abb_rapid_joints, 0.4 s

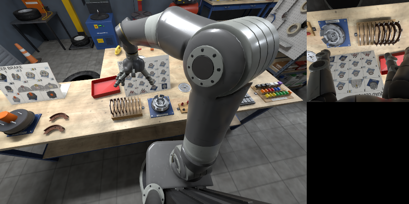R joints -11 11 20 99 -28 85 -82, 491 236 280, 0 0 -100, 0 100 0, 152, tips 0 -92 176, 30 125 157, 0 90 178, -30 125 157. Torso joints 746. Camera 12 154 745, 58 -2 -82, -4 -100 0
MoveAbsJ [-10.7,10.7,20.5,98.7,-28.4,84.6,-82.4], vmax, fine, tool0;
g_MoveTo 152.3;
Set_thumb [0.0,-92.4,176.0];
Set_index [30.3,124.8,156.6];
Set_middle [0.0,89.9,178.3];
Set_ring [-30.3,124.8,156.6];
Set_torso [746.5];

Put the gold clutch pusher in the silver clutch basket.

MoveAbsJ [-6.6,6.6,17.2,103.5,-26.1,83.2,-79.7], vmax, fine, tool0;
g_MoveTo 126.2;
Set_thumb [0.0,-75.8,175.6];
Set_index [30.3,124.8,156.7];
Set_middle [0.0,71.3,177.7];
Set_ring [-30.3,124.8,156.7];
